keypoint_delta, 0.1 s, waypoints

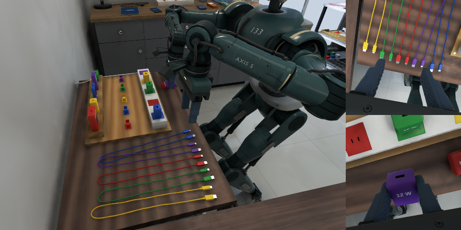R -13 532 914, -18 98 -5, -19 2 98, 37. L 45 381 499, -9 100 -2, -25 0 97, 56. Base. Camera 614, 0 62 79, 100 0 0

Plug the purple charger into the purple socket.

R499496541455490531469488458 L500499501499500499499500499 B500500500
